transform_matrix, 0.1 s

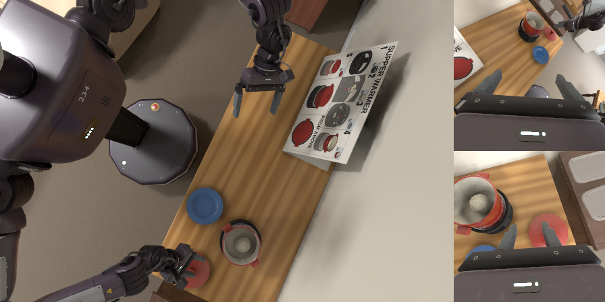R 533 -293 133, 61 -8 -78, -13 -99 0, 50. L 470 221 313, 20 -70 -68, -74 -57 36, 110. Camera 480 19 1099, -4 8 -100, 89 46 0
right matrix: 0.778 -0.133 0.614 0.533 -0.105 -0.991 -0.081 -0.293 0.620 -0.001 -0.785 0.133; gripper: 0.050
left matrix: 0.641 -0.740 0.204 0.470 -0.429 -0.565 -0.704 0.221 0.636 0.364 -0.680 0.313; gripper: 0.110

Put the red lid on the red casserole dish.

right matrix: 0.760 -0.211 0.614 0.509 -0.163 -0.977 -0.134 -0.325 0.629 0.002 -0.778 0.105
left matrix: 0.641 -0.740 0.204 0.470 -0.429 -0.566 -0.704 0.221 0.637 0.363 -0.680 0.313
